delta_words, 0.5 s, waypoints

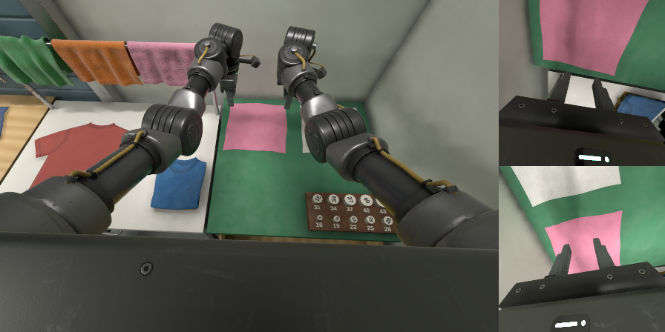R 135 557 568, 0 100 0, -6 0 -100, 42. L -65 557 581, 0 100 0, -6 0 -100, 42. Base. Camera 1511, 0 88 48, 100 0 0

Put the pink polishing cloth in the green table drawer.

R down 130 near 1 tipaway 0 L right 1 down 130 near 1 tipaway 0 B500500500
